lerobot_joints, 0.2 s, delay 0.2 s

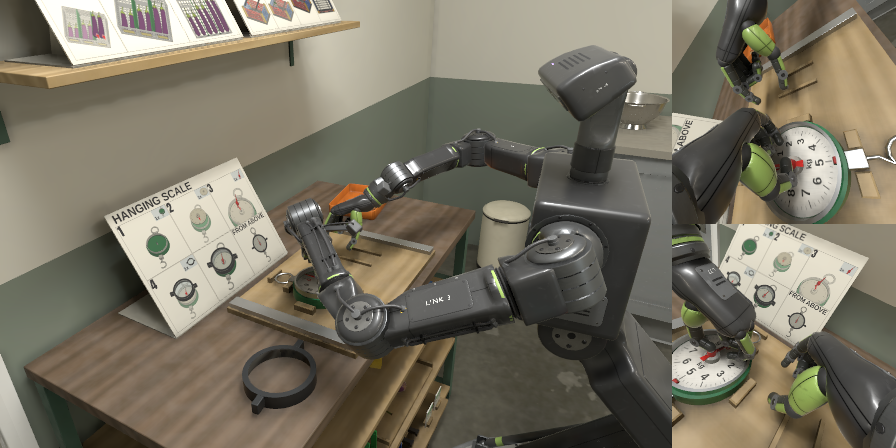R joints 83 46 -90 107 -130 46 -109, 549 -88 908, 10 36 -93, 97 16 17, 26, tips 15 18 124, 15 75 125, 7 43 74, -10 41 66, -22 39 59. L joints 65 19 -54 77 75 -77 -29, 545 22 879, 1 4 -100, -26 97 4, 9, tips 17 -30 105, 18 -64 108, 7 -44 74, -10 -40 66, -21 -39 60. Torso joints 356. Base. Camera 90 935 1521, 37 -81 -45, -91 -40 -2
{"right_j1.pos": 82.8, "right_j2.pos": 46.4, "right_j3.pos": -89.7, "right_j4.pos": 107.4, "right_j5.pos": -129.8, "right_j6.pos": 46.1, "right_j7.pos": -108.6, "right_grip.pos": 27, "right_thumb_x.pos": 15.0, "right_thumb_y.pos": 18.2, "right_thumb_z.pos": 124.3, "right_index_x.pos": 15.3, "right_index_y.pos": 75.0, "right_index_z.pos": 125.4, "right_middle_x.pos": 6.6, "right_middle_y.pos": 43.1, "right_middle_z.pos": 74.1, "right_ring_x.pos": -9.8, "right_ring_y.pos": 40.8, "right_ring_z.pos": 65.6, "right_little_x.pos": -21.7, "right_little_y.pos": 39.4, "right_little_z.pos": 59.4, "left_j1.pos": 64.8, "left_j2.pos": 19.0, "left_j3.pos": -54.2, "left_j4.pos": 77.1, "left_j5.pos": 75.5, "left_j6.pos": -77.4, "left_j7.pos": -29.3, "left_grip.pos": 9, "left_thumb_x.pos": 17.4, "left_thumb_y.pos": -30.1, "left_thumb_z.pos": 105.0, "left_index_x.pos": 17.6, "left_index_y.pos": -64.3, "left_index_z.pos": 107.6, "left_middle_x.pos": 6.5, "left_middle_y.pos": -43.5, "left_middle_z.pos": 74.2, "left_ring_x.pos": -9.7, "left_ring_y.pos": -40.2, "left_ring_z.pos": 65.7, "left_little_x.pos": -21.0, "left_little_y.pos": -38.8, "left_little_z.pos": 59.8, "t1.pos": 356.4, "forward.pos": 0.0, "left.pos": 0.0, "turn_left.pos": 0.0}

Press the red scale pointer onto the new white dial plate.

{"right_j1.pos": 82.9, "right_j2.pos": 46.3, "right_j3.pos": -89.8, "right_j4.pos": 107.1, "right_j5.pos": -129.7, "right_j6.pos": 46.0, "right_j7.pos": -108.8, "right_grip.pos": 27, "right_thumb_x.pos": 14.9, "right_thumb_y.pos": 17.9, "right_thumb_z.pos": 124.3, "right_index_x.pos": 15.4, "right_index_y.pos": 75.0, "right_index_z.pos": 125.4, "right_middle_x.pos": 6.6, "right_middle_y.pos": 43.1, "right_middle_z.pos": 74.2, "right_ring_x.pos": -9.9, "right_ring_y.pos": 40.8, "right_ring_z.pos": 65.2, "right_little_x.pos": -20.8, "right_little_y.pos": 39.5, "right_little_z.pos": 59.0, "left_j1.pos": 64.5, "left_j2.pos": 18.9, "left_j3.pos": -54.3, "left_j4.pos": 76.8, "left_j5.pos": 75.6, "left_j6.pos": -77.3, "left_j7.pos": -29.4, "left_grip.pos": 12, "left_thumb_x.pos": 17.3, "left_thumb_y.pos": -27.1, "left_thumb_z.pos": 109.0, "left_index_x.pos": 17.4, "left_index_y.pos": -64.1, "left_index_z.pos": 107.5, "left_middle_x.pos": 6.5, "left_middle_y.pos": -43.6, "left_middle_z.pos": 74.4, "left_ring_x.pos": -9.7, "left_ring_y.pos": -40.4, "left_ring_z.pos": 65.7, "left_little_x.pos": -20.7, "left_little_y.pos": -38.7, "left_little_z.pos": 59.7, "t1.pos": 356.0, "forward.pos": 0.1, "left.pos": -0.1, "turn_left.pos": 0.0}
